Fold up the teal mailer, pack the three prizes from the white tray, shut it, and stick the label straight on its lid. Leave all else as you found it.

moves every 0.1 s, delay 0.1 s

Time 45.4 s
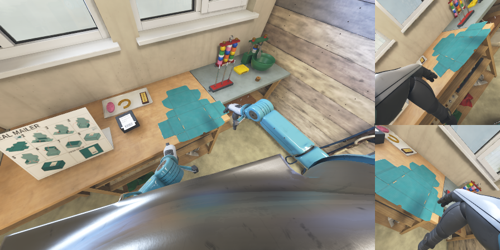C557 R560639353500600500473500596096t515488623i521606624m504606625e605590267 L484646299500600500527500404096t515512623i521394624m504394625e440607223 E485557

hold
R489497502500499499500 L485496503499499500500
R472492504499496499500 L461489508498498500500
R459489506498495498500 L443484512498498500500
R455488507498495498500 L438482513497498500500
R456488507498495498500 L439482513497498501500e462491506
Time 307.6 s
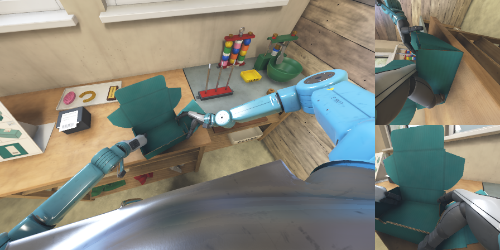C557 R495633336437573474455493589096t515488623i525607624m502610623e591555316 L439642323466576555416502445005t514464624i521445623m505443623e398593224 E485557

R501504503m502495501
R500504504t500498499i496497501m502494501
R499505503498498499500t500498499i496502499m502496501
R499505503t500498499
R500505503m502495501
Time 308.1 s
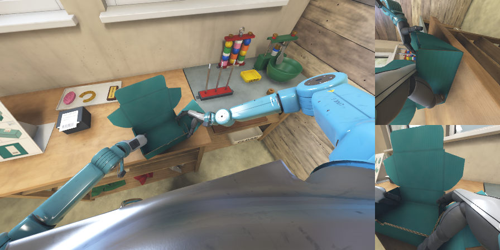C557 R495633337437573473454492588096t515484621i525603625m502606624e592557315 L439642323466576555416502445005t514464624i521445623m505443624e398593224 E485557

Rt500511503i496490502m502494501
Rt500526505i495481503m502489501
Rt501539504i495472503m502484501
Rt501535502
Rt501529501i498484499m502489500
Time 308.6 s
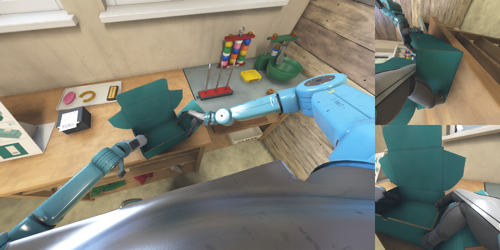C557 R496633337437573472453493588070t515503625i522582628m503594625e592557315 L439642323465576555417502445005t514465624i521445623m505443623e398593224 E485557

Rt501526498i500480493m501480498
Rt501522497i500489495m500480498 L500511500
Rt501513498i500501498m500484499 L500513500
Rt501508499i500513502m500487499 L500514499
Rt501506500i500514502 L499515499
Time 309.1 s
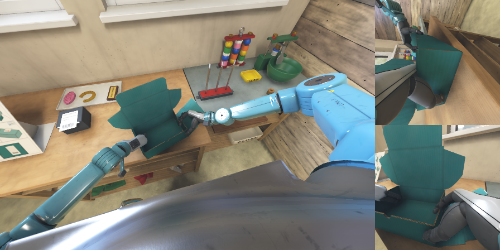C557 R496633337438573471453494588057t515506625i521567624m503590626e592557315 L439642323465576554417501445005t514465624i521446623m505444623e399593224 E485557

R499502502t501505500i500506501m501490499
Rt501505500i500502500m500492499 L499515499
Rt501505500
Rt501505500i500501500
hold
Rt501505501i500502500 Lt503490497i500502499
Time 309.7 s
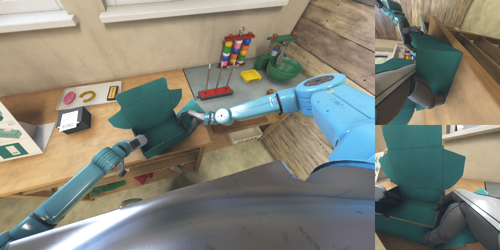C557 R495634338437573472453494588065t515502624i521577625m504587625e591557315 L439643323466577554417502445005t513465624i521446623m505444623e399593225 E485557

L498513499t501498500i500501500
Rt500505501 Lt500501500i500499500m500499500
Lt500501500i500498500m500498500
Rt500505500 L497513499t501501499i500497500m500497500
L497514499t501501499m500497500
hold
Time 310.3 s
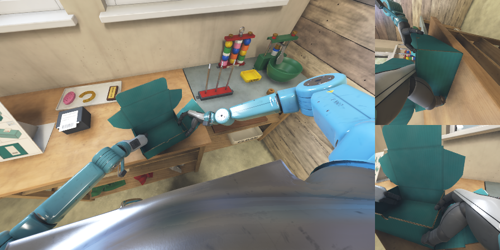C557 R495634337437573472453494588066t516501624i521578625m504586625e591557315 L439643323467577554416502445010t512469624i521444623m505442623e398593225 E485557

L496514498t501499500
L496514498
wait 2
R501499499t500503500m500497500 L496513498t503500500i500497502m499500502
R503496497t500501500m500499500 L496512498i500498502m499501502
R505491496t500499500i500501500m500501500 L495511498i500500502m500502502
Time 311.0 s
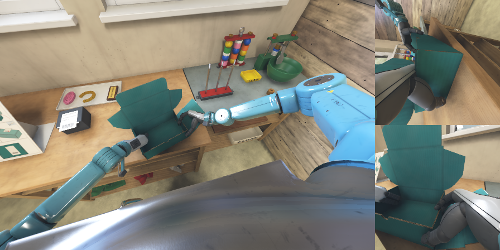C557 R496633337437573472453494588067t516501624i521578625m503586625e592557315 L440643323467578554416502445014t512471624i521442624m504440624e398593225 E485557

R507486496t500498500i500502500m500501500 L495510498i500502501m500504500
R507479498t500497500i500503500m500501500 Li500503501m500505500
R503473498500499500500t500497500i500503500m500502500 Li500505500m500506500
R492467497504492497500t500494500i500510500m500506500 Li500506500m500505500
R480466497509484494500t500491500i500516501m500511500 L496511498t500499500i500503499m500500499
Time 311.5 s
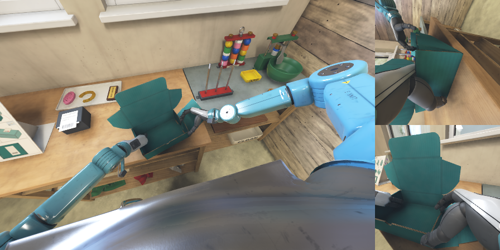C557 R499625335437573472453494588072t516498624i521581625m503589626e595548315 L440643323467577555416503446011t515471624i521444626m504445626e398593224 E485557

R472475498514476491500t500487497i500519500m501515500 Lt501494499i500504498m500500499
R469488499518471489500t500491497i500514499m501512499 Lt501489497i500506496m500502498
R469496501520468488500t500497499i500509498 Lt501487497i500507497
R469498501520467487500t500502501
R469498500520468487500i500503499m500501500 Lt501488497m501503499
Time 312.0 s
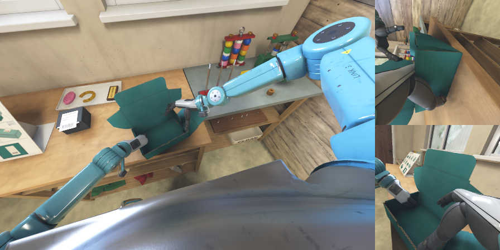C557 R487615334463588472419484557096t516485622i521603625m504606625e579532324 L440643323466577555416502445005t515469624i521448624m504447624e399593224 E485557

R469498499520468488500t500502501
R468498499520468488500
R468500498520468488500e452496501
R466502496521468488500e450499498
R462505494520468488500e452509494
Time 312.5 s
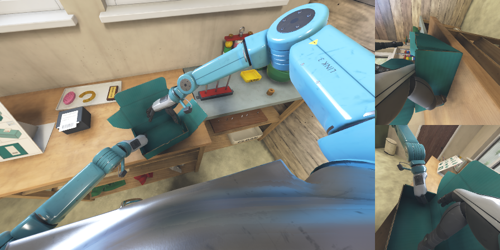C557 R472614334495600495400495497096t515488623i521606624m504607625e556528327 L439643323466577555416502445005t515468624i521449624m505448625e399593224 E485557

R454513492519470489500e443521489
R451519490516474490500e441527483
R467515492510484494500
R487505497
hold
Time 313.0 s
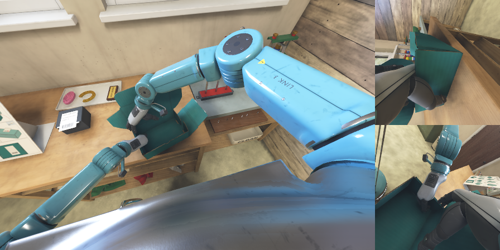C557 R452619331509596526414520453096t515488623i521606624m504607625e530537321 L440643323466577555416502445005t515468624i521449624m505448625e399593224 E485557

hold
hold
hold
R500501501
hold
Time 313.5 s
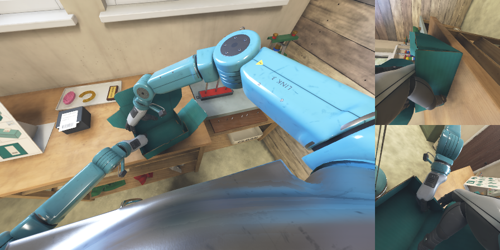C557 R451619331508596527414520453096t515488623i521606624m504607625e530537321 L440643323466577555416502445005t515468624i521449624m505448625e399593224 E485557

R499502501
hold
hold
hold
R499503500499501500500
R498506500498502499500
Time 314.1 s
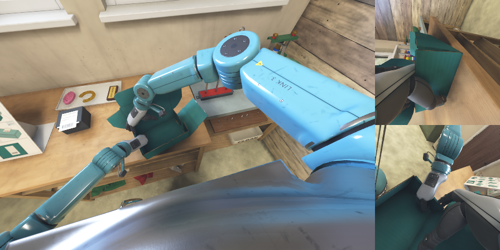C557 R451620331508596527414520453096t515488623i521606624m504607625e530537321 L440643323466577555416502445005t515468624i521449624m505448625e399593224 E485557

R499507500499502499500e500509498
R499507500e502511499
R500507501e502511499 L497509498
R500508501e501510499 L497508498
R500509501e500510499 L497507498
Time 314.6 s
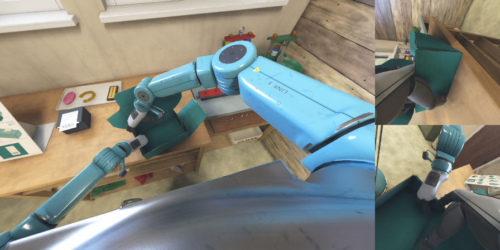C557 R451623331509596525413520455096t515488623i521606624m504606625e530542320 L439643323466577555416502445005t515468624i521449624m505448625e399593224 E485557

R500511501e499510498 L497506498
hold
R501510501 L498506499t501488496i499508497m500504498
Ri500498501
Ri500497501m500502500
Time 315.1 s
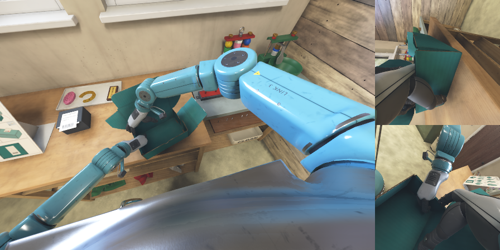C557 R450623331506597524413517454096t515488623i521607623m504606625e531545320 L439643323466576555416502446005t515468624i521448625m505447625e398593224 E485557

hold
hold
R502510502i501496501 L499505500
R503511502e497508498
R503513502e498510497 L500505500
R503514502i501495502m500503500e496508497 L500505500
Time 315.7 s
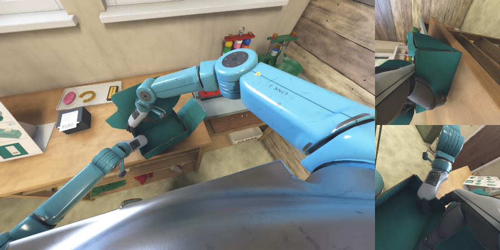C557 R450623331506597524413516454096t515488623i521608623m504606625e532546321 L439643323466576555416502446004t515468624i521449625m505448625e398593224 E485557

R503515502i501494502
Ri501492502
Ri500489503
Ri500487504
Ri500485504
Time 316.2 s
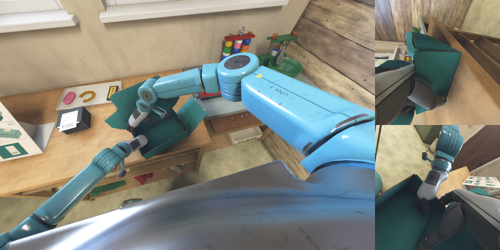C557 R450624331504597523412515454096t515488623i521609622m504606626e533548321 L439643323466576556416502446005t515469624i521449624m505448624e398593224 E485557

Ri500483505
Ri500482505 Lt500490497i499505498m500502499
Rm500504499 L499503500t500497500i500502500m500501500
R504514503i501483504 L499502500t500501500i500499500m500499500
R505515504m500505498 L499500500t500501500i500499500m500499500
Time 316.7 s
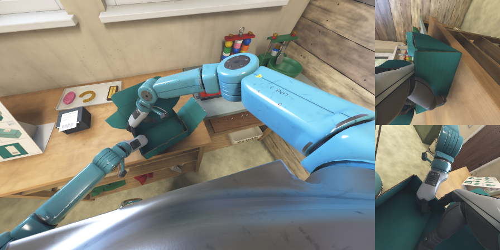C557 R450623331504597523412514454096t515488623i521607624m504604626e533548321 L439643323466576555416502446005t515469624i521449625m505448625e399593224 E485557

Rm500506498 L499498500t500502500i500498500m500498500
L498496500t500502500i500497500m500497500
R505516503m500507499 L497496500t500505500i500492500m500492500
Lt500503500i500490500m500490500
Rm500508499 L499500501t500501500i500491500
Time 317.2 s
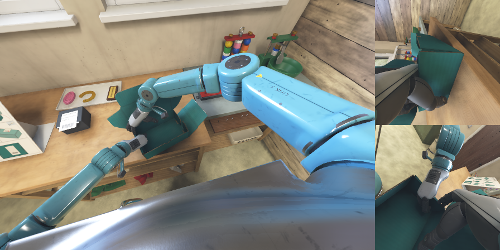C557 R450623331504597523412514454096t515488623i521605624m504604625e533548321 L439641323465575556416501446013t515473624i521445625m505444625e398593224 E485557

Lt500497500m500495500
Rm500509499
hold
Rm500510499
hold
Rm500511498 L498501503
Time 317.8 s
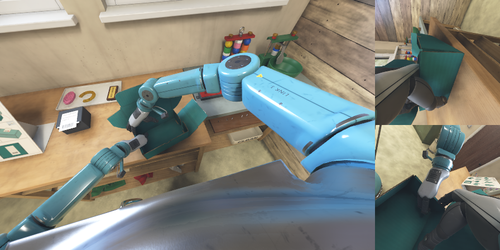C557 R450623331503597523412514454096t516488623i521605624m504604625e534548321 L439641323465575556416501446021t515471624i521436625m505435625e398593224 E485557

hold
Rm500512498
hold
Rm500512498
hold
Rm500513498 L502493495
L509478485
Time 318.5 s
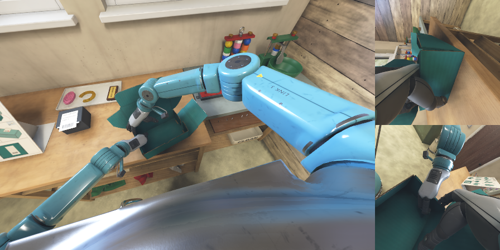C557 R450623331503597523412514454096t516488623i521605624m504605625e534548321 L439641323465575556416502446020t515471624i521436625m505435625e398593224 E485557

Rm500514498 L514468477
L517466473
L519471472
Rm500514498 L523479469
Rm500515498 L527490467
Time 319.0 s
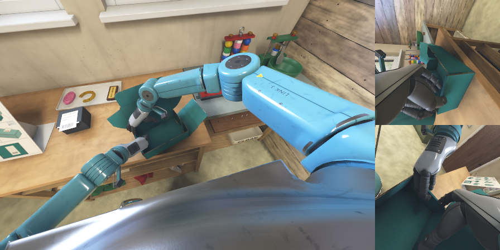C557 R450623331503597523412514454096t516488623i521605624m504605625e534548321 L447626311465575556416502446020t515471624i521436625m505435625e397592217 E485557

L529499466
Rm500515497 L525513472
L518529483
L509532495
Rm499515497 L500520504
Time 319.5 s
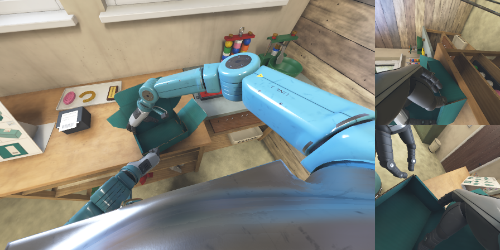C557 R450623332503597523412514455096t516488623i521606624m505606626e534548321 L460629296465575556416502446020t515471624i521436625m505435625e406597206 E485557

L495507508
Ri500484504 L494502509
L496501506
L497501504i500499501m499499501
hold
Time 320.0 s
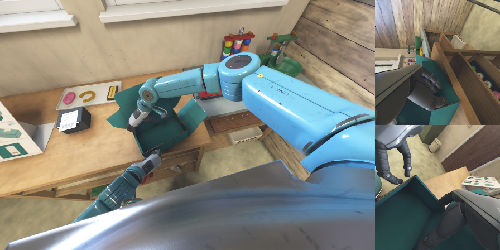C557 R451623332503597523412514454096t516488623i521606624m504606625e534548321 L460634297465575556416502446020t515471624i521436625m505436624e406597206 E485557

L497501503
Lm499498502
hold
hold
R503513502m499515496 L498501501m500497501
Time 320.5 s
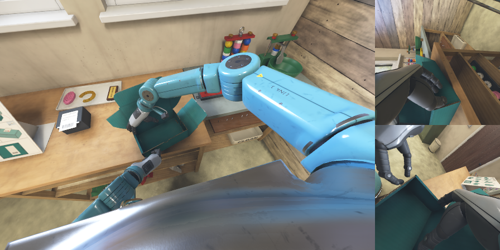C557 R451623332503597523412514455096t516488623i521606624m504606625e534548321 L460634298465575556416502446021t515471624i521435626m504436625e406597207 E485557

R502511501 L500501498
R501507500 L502500496
R500503500 L503500494
R500499500 L503499495m500501499
R499496499 L502498496
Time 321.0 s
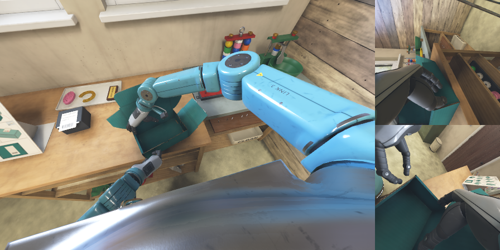C557 R451623331506597524412516455096t515488623i521603625m504608625e533547321 L461634295465575556416501446022t515471624i521435626m504433626e407597204 E485557

R498494499i500508498m500494501
Ri500514497m501488503 L501500499
Ri500514497m501487503
hold
hold
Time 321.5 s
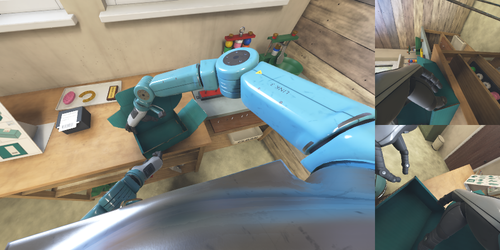C557 R451621331509596525413520455096t515488623i522603625m504610624e532545320 L461633294465575556416502446021t515471624i521435626m504434625e408597204 E485557

hold
hold
R500500499 L501500499
hold
hold
L500500499
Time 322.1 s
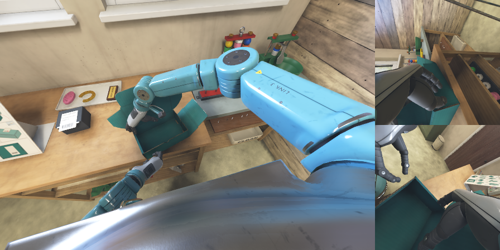C557 R451621330509596525413520455096t515488623i521604625m504607625e532545320 L462633294465575556416502446021t515471624i521435626m504434625e408597203 E485557

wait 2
R509480493
R518462486499501502500 L499497500
R531460482498503505500e544466515 L497482500500502498500
R541470480496504509500e556473512 L492467502499503495500
R548478479494505511500e566482508 L482470513498504493500
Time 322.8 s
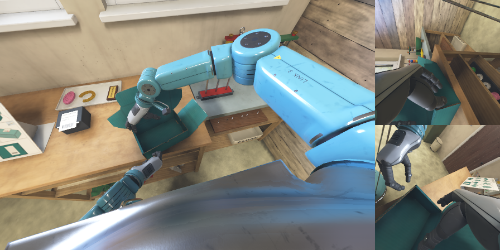C557 R458610326507597524412517456096t515488623i521604625m504607625e542535325 L461630294467576556416503446021t515471624i521435626m504434625e406596204 E485557

R551483479493505513500e571492501 L474484526497503493500
R554489483493506513500 L471497534497503494500
R555491490493506513500 L472503536497502495500
R557497496493506512500 L474513535496501495500
R558499503494505512500 L476519534496501495500
